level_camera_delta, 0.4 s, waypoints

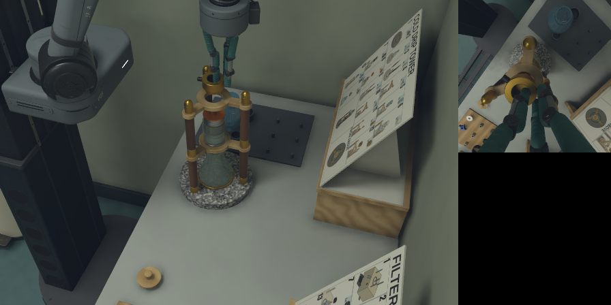R -12 739 959, -2 100 2, 41 -1 91, 16. Camera 1852, 0 72 70, 100 0 0

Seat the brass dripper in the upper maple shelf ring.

R500504500499500499493
